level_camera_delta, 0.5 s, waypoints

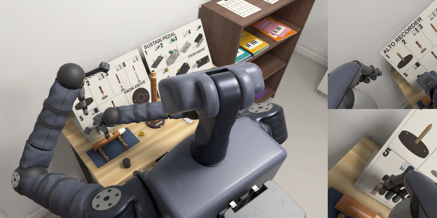R -273 979 741, -1 100 0, -63 0 78, 52, tips 15 13 124, 21 80 126, 4 80 125, -13 81 121, -28 83 109. L -292 677 648, 0 100 0, 55 0 -83, 96, tips 15 12 123, 21 -106 124, 4 -106 125, -13 -107 122, -28 -104 102. Camera 1813, 0 74 67, 100 0 0

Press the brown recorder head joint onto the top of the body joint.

R500535500500500500490t500508500i500494500m500496499r500497500l500496500 L500500500
